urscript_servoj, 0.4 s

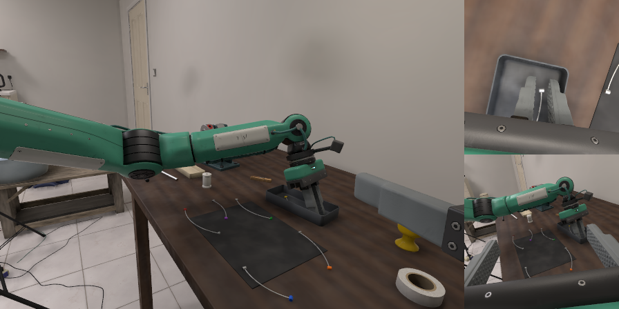R joints 35 25 -10 109 -82 69 -39, 592 -116 1044, 22 97 -7, 98 -21 4, 110. L joints 66 21 -47 54 -108 85 -52, 801 187 820, 13 -42 -90, -96 -29 0, 16. Torso joints 532. Camera 356 -215 1116, 44 86 -27, 89 -45 4
servoj([0.6078, 0.4386, -0.1685, 1.9078, -1.4226, 1.2006, -0.6820]) # right
rq_move(0) # right
servoj([1.1514, 0.3732, -0.8117, 0.9389, -1.8886, 1.4861, -0.9125]) # left
rq_move(219) # left
set_torso([0.532])

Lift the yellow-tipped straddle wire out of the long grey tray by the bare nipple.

servoj([1.1524, 0.3723, -0.8124, 0.9359, -1.8876, 1.4877, -0.9136]) # left
rq_move(255) # left
